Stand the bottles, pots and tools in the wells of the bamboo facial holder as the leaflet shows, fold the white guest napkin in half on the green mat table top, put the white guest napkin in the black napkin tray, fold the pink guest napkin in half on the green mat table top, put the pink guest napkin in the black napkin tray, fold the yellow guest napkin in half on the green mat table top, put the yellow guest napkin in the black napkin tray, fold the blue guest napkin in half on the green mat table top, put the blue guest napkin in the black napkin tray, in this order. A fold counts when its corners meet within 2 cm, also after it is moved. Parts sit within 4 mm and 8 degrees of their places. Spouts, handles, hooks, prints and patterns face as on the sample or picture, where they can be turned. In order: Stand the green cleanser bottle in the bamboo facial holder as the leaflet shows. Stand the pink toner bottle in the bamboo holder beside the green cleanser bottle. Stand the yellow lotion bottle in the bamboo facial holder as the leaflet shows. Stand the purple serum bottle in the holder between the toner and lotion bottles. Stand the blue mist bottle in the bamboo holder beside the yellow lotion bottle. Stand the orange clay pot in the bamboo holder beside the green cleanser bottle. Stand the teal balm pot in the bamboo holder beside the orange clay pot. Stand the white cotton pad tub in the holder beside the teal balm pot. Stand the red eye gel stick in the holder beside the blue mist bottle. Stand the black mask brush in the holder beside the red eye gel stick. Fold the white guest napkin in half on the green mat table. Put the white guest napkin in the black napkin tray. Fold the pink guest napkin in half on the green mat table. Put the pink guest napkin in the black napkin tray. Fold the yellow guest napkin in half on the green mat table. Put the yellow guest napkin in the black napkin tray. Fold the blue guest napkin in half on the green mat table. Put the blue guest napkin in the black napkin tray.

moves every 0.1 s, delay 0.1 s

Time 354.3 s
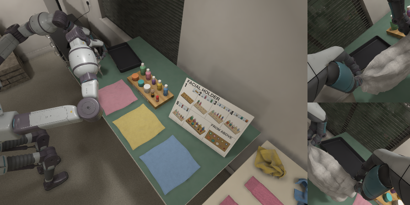C553 R403706515500600500568500573000t522553650i529572654m506568653e414695392 L373713556499600499410498456000t523437649i530418653m506441652e243695568

R505497504
L502499501
L500500500
hold
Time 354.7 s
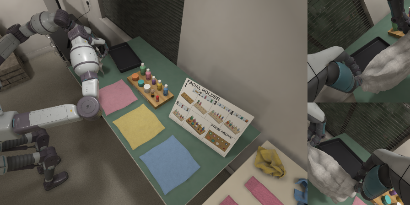C553 R405705516500600500568500573000t522553650i529572654m506568653e414695392 L374713557499600500410499456000t523437649i530418653m506441652e244695568

hold
hold
hold
R499500500
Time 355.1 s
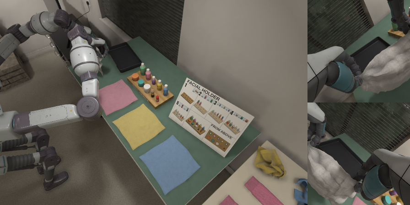C553 R405705516500600500568499573000t522553650i529572654m506568653e414695392 L374713557499600500410499456000t523437649i530418653m506441652e244695568

hold
hold
hold
hold
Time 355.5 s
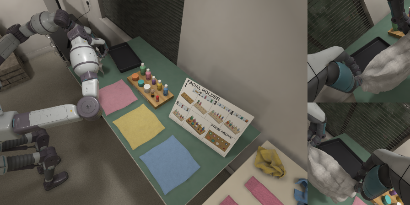C553 R404705516501600500568499573000t522553650i529572654m506568653e414695392 L374713557499600500410499456000t523437649i530418653m506441652e244695568

hold
hold
hold
hold
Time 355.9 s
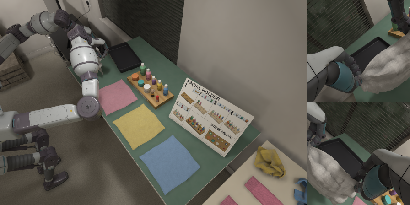C553 R404705516500600500568499573000t522553650i529572654m506568653e414695392 L374713557499600500410499456000t523437649i530418653m506441652e244695568

hold
hold
hold
hold
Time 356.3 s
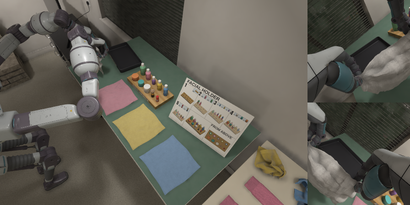C553 R404705516500600500568499573000t522553650i529572654m506568653e414695392 L374713557499600500410499456000t523437649i530418653m506441652e244695568

hold
R504502503501500499500 L504504502501500499500
R508504507502500498500e500499499 L508508505501500498500
R513507511503500496500 L512513509502500497500
R516508513504500495500 L515515512503499496500
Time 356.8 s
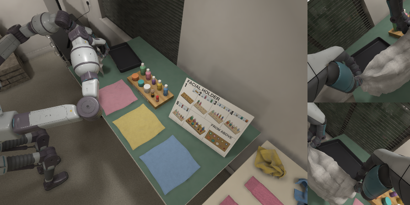C553 R406706518502600502568497573000t522553650i529572654m506568653e414695392 L376715558501600501410501456000t523437649i530418653m506441652e244696567

R517510514504500494500 L516517512504500495500
R516511513504500494500 L516518511504500495500
R509515508504500495500 L513520509504500495500
R501520502504500496500 L509522506504500495500
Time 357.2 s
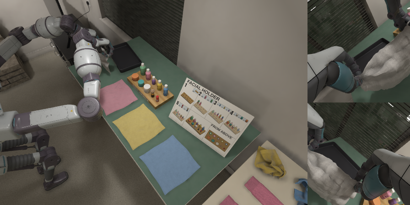C553 R413710524510599507568488573000t522553650i529572654m506568653e413697393 L383722563507600505411509456000t523437649i530418653m506441652e246700567

R493521495504500496500 L501523500503500496500e490510500
R488519490503500496500e502511486 L494523494503500496500e483509501
R485517488502500497500e502509487 L487521489503500496500
R484516487502500498500e501509489 L484520487502500497500
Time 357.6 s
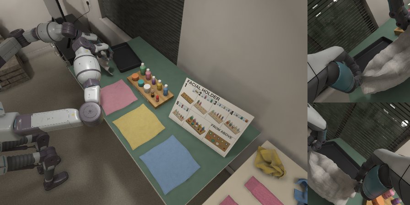C553 R411718522516598511567481572000t522553650i529572654m506568653e414703389 L383731563513599510411516456000t523437649i530418653m506441652e242704567

R483516488e501510490 L483518487501500498500
R484516487 L484518487501500499500t501482492
R484514487 L483516487
R483513487 L483514486i499514496
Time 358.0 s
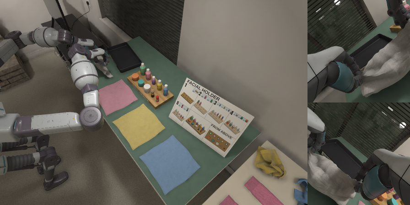C553 R403725516517598513567479571000t522553650i529572654m506568653e414708383 L376739557515598512412519457000t524436650i530417654m506441652e232708567

R482513487 L481514486t501482491
R482514487 L481514486
R483514487e500505493 L482514486i500515496
R483513487 L482514486
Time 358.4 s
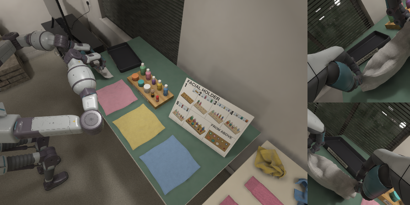C553 R397730511517598513567479571000t522553650i529572654m506568653e414711381 L369744552516598512412519457000t523436650i529417654m506441652e227710566

R483512487 L482513486
R483513487499500501500 L481513486499500501500m500504498
R483513487 L481512486e484499498
R483512487498500501500 L481512486499500501500e485497498
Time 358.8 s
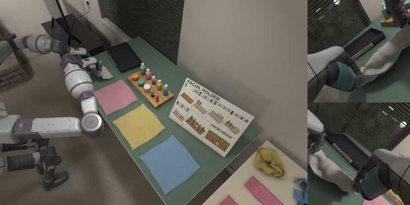C553 R389736506516598513567480571000t522553650i529572654m506568653e414715378 L360750545515598512412519456000t523436650i530417654m506442652e219711565

R484511487498500501500 L482511487499500502500
R486510489 L484510488498500502500
R489508492499500501500 L487507491
R492506494 L491505493499500501500
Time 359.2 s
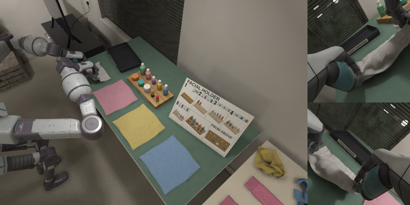C553 R383740501515598511567481572000t522553650i529572654m506568653e413717377 L353754541513599510412517456000t523436650i530417654m506442651e214711565

R495503497499500501500 L495503496
hold
hold
hold
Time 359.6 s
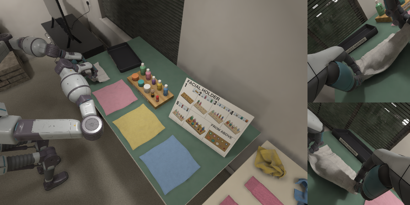C553 R382741500515598511567482572000t522553650i529572654m506568653e413718377 L352754540513599510412516456000t523436650i530417654m506442651e213711565

hold
R504501502499500501500e501497500 L502499502499500501500
R508503505499500503500e501497500 L505499503498500502500
R513506509498500504500 L508498506497500504500
R516507511497500505500 L510498507497500504500
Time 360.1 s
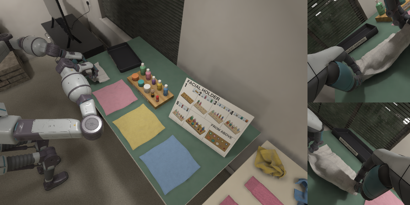C553 R383741501513599509567484572000t522553650i529572654m506568653e414717377 L353754540512599508411514456000t523436650i530417654m506442651e214711565

R516508512496500505500 L511498508497500504500
R516510511496500505500 L509500507497500505500
R514512510497500504500 L509501507497500505500
R514514509497500504500 L510503506497500504500
